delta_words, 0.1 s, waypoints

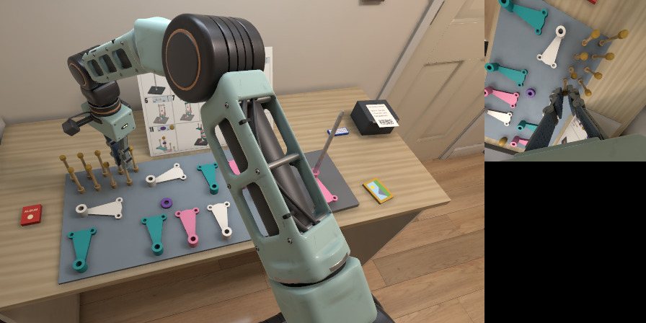R -246 653 514, 0 100 0, -84 0 55, 12. Base. Camera 770, 8 77 63, 99 -10 0

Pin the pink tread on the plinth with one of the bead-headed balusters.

R right 5 up 22 tipaway 0 close 4 B500500500
